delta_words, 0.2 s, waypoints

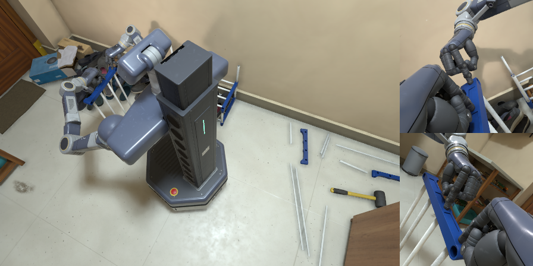R -572 1003 1005, -35 87 -35, -71 -49 -51, 0, tips 21 44 80, 17 49 125, 6 44 74, -10 40 67, -22 38 60. L -610 1002 919, 24 87 43, -28 49 -83, 0, tips 21 -44 81, 17 -47 124, 7 -43 74, -10 -40 66, -23 -39 60. Base. Camera 1586, -5 88 48, 100 5 0

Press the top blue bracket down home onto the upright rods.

R down 18 away 2 tipright 2t500500500i507471483r500500500l500500500 L left 1 down 18 tipnear 2t500500501i507526486m500500500r500500501l500500500 B500500500
